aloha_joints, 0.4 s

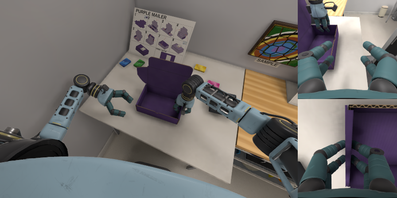R joints 52 21 -77 75 56 -80 -31, 477 -83 866, -1 0 -100, 10 100 0, 2, tips 19 -8 130, 19 11 130, -19 10 131, -19 -9 130. L joints -1 27 3 89 95 -100 -4, 374 189 968, -12 -92 -36, -99 13 0, 62, tips 19 40 131, 19 -38 131, -19 -39 132, -19 39 132. Torso joints 831. Base. Head 13 59. Camera 120 17 1515, 50 12 -86, 23 -97 0
[-0.011, 0.472, 0.055, 1.551, 1.662, -1.745, -0.078, 0.55, 0.019, 0.040, 0.131, 0.019, -0.038, 0.131, -0.019, -0.039, 0.132, -0.019, 0.039, 0.132, 0.905, 0.365, -1.352, 1.316, 0.984, -1.388, -0.534, 0.02, 0.019, -0.008, 0.130, 0.019, 0.011, 0.130, -0.019, 0.010, 0.131, -0.019, -0.009, 0.130, 0.831, 0.000, 0.000, 0.000, 0.235, 1.027]

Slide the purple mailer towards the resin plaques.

[0.007, 0.509, 0.039, 1.530, 1.685, -1.762, -0.092, 0.56, 0.019, 0.039, 0.131, 0.019, -0.039, 0.131, -0.019, -0.039, 0.132, -0.019, 0.040, 0.132, 0.950, 0.290, -1.306, 1.082, 1.011, -1.358, -0.579, 0.00, 0.019, 0.019, 0.113, 0.019, -0.028, 0.101, -0.019, -0.029, 0.100, -0.019, 0.028, 0.102, 0.831, 0.000, 0.000, 0.000, 0.235, 1.026]
